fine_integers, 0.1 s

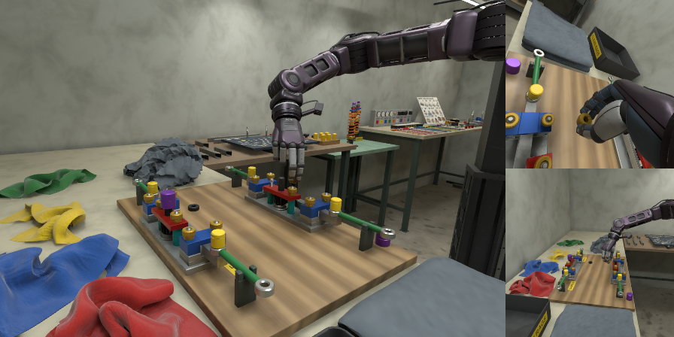R 256 -516 145, -1 2 -100, 91 41 0, 14, tips 13 25 105, 20 51 106, 5 51 105, -8 36 47, -18 35 42. Base. Camera 877 -339 319, -89 -39 -25, -41 91 3
25598,-51564,14493,-17009,-26199,-221,1389,1286,2452,10462,2042,5066,10607,509,5135,10466,-803,3568,4707,-1824,3503,4240,0,0,0

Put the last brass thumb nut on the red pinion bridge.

20626,-55763,14838,-17984,-25463,-249,0,1501,4059,9956,1876,4218,10319,491,4549,10208,-815,3511,4772,-1772,3428,4299,2,6,0
